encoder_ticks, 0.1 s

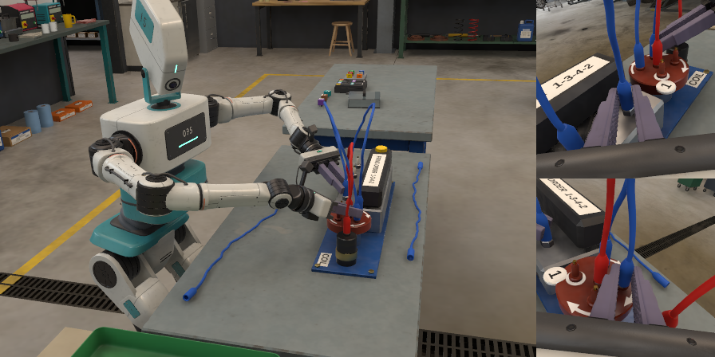R joints 90 31 -98 78 -65 19 -30, 675 14 125, 51 75 -42, 84 -54 6, 18. L joints 80 66 -92 118 -153 23 59, 591 160 124, 79 -51 -35, -54 -84 -1, 20. Torso joints 256. Base. Camera 1158 -1350 826, -44 81 -38, 88 47 -4
3072,2399,930,2939,1313,2261,1708,18,2963,2799,1004,3396,303,2315,2723,20,256,0,0,2048

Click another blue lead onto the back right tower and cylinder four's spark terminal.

3071,2398,929,2936,1310,2254,1708,33,2966,2804,1005,3400,305,2313,2723,33,256,0,0,2048
